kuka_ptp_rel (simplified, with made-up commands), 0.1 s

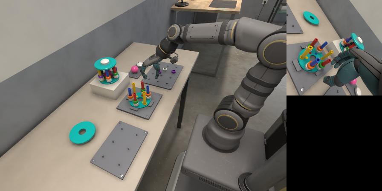R joints 14 -15 -8 119 29 49 -55, 410 -64 122, 0 0 -100, 95 32 0, 35, tips 13 15 105, 18 64 106, 3 63 106. Torso joints 434. Base. Camera 163 454 545, 36 -63 -68, -90 -44 -7

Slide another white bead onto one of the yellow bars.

PTP_REL {A1 1.20, A2 1.33, A3 -1.08, A4 -0.43, A5 -0.29, A6 -1.49, A7 1.13}
GRIP(36.2)
